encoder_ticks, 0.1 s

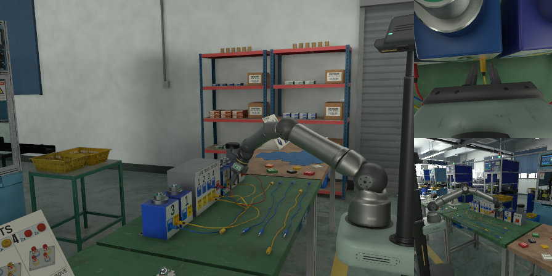R joints 18 60 -29 61 52 50 -59, 705 -363 56, 42 0 -91, 0 -100 0, 24. Torso joints 520. Base. Camera 52 1442 587, 40 -91 -15, -92 -40 -3
2258,2736,1714,2739,2638,2615,1373,24,520,0,0,2048

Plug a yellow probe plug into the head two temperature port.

2251,2709,1701,2763,2631,2615,1397,24,520,0,0,2048
